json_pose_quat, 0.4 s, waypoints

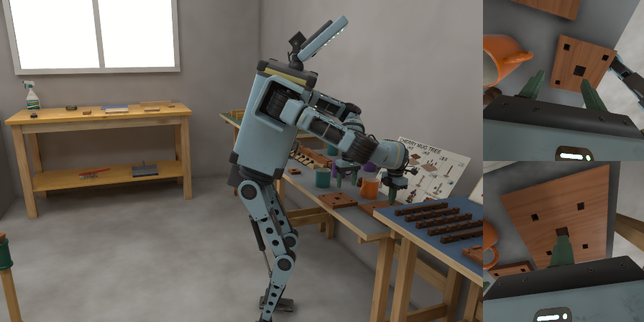R 511 -83 67, 0 1 -100, 51 -86 0, 0. L 324 38 87, -1 0 -100, -85 -52 1, 70. Base. Camera 180 -1663 706, -20 93 -29, 98 21 0
{"right": {"position": [0.511, -0.083, 0.067], "rotation": [0.003, -0.965, -0.262, -0.001], "gripper": 0.000}, "left": {"position": [0.324, 0.038, 0.087], "rotation": [0.001, 0.873, -0.488, -0.006], "gripper": 0.070}, "base": [0.000, 0.000, 0.000]}

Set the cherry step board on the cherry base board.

{"right": {"position": [0.511, -0.083, 0.062], "rotation": [0.003, -0.965, -0.262, -0.002]}, "left": {"position": [0.324, 0.035, 0.014], "rotation": [0.000, 0.868, -0.496, -0.002]}}
